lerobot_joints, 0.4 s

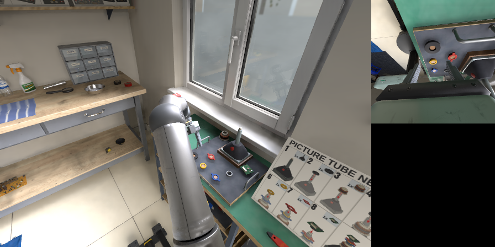R joints 15 51 -27 71 2 88 -37, 477 -318 96, -53 0 -85, -1 -100 0, 68. Torso joints 432. Camera 3 96 681, 65 -50 -57, -61 -80 0
{"j1.pos": 14.8, "j2.pos": 50.6, "j3.pos": -26.7, "j4.pos": 71.4, "j5.pos": 1.6, "j6.pos": 87.7, "j7.pos": -37.3, "grip.pos": 62, "t1.pos": 431.9}

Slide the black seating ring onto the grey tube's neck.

{"j1.pos": 15.5, "j2.pos": 54.9, "j3.pos": -25.5, "j4.pos": 71.7, "j5.pos": 2.4, "j6.pos": 83.1, "j7.pos": -36.6, "grip.pos": 62, "t1.pos": 432.0}
